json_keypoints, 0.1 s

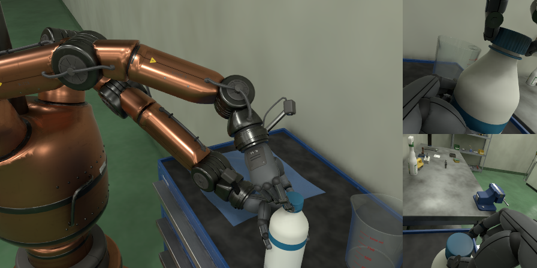R 762 -162 196, 57 10 -82, 18 -98 0, 17, tips 15 18 104, 12 58 105, 5 38 53, -8 36 47. L 767 -158 94, 52 -77 -37, -83 -56 -1, 63, tips 13 -1 105, 18 -76 106, 3 -76 105, -11 -76 102. Camera 796 -710 645, -30 81 -51, 94 35 -1
{"right": {"points": [693.7, -174.3, 294.2, 758.3, -143.6, 196.1, 765.0, -180.5, 196.1], "thumb": [14.8, 17.6, 104.4], "index": [12.3, 57.7, 104.9], "middle": [5.2, 37.7, 52.7], "ring": [-8.3, 35.8, 46.8]}, "left": {"points": [704.7, -65.8, 138.3, 732.7, -181.3, 93.9, 801.4, -135.4, 94.5], "thumb": [13.3, -0.9, 104.7], "index": [17.8, -76.0, 105.6], "middle": [3.0, -76.3, 105.3], "ring": [-10.8, -76.4, 102.0]}}

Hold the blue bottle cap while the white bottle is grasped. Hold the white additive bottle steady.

{"right": {"points": [699.5, -191.0, 294.6, 757.5, -151.9, 196.5, 766.9, -172.3, 196.5], "thumb": [17.4, 60.3, 82.5], "index": [21.2, 14.9, 78.1], "middle": [5.2, 37.7, 52.6], "ring": [-8.2, 35.8, 46.7]}, "left": {"points": [705.5, -65.5, 138.0, 739.1, -177.1, 93.8, 795.5, -139.7, 94.0], "thumb": [15.8, -50.4, 93.2], "index": [17.3, -46.9, 101.7], "middle": [4.1, -60.9, 103.3], "ring": [-10.5, -68.3, 102.0]}}
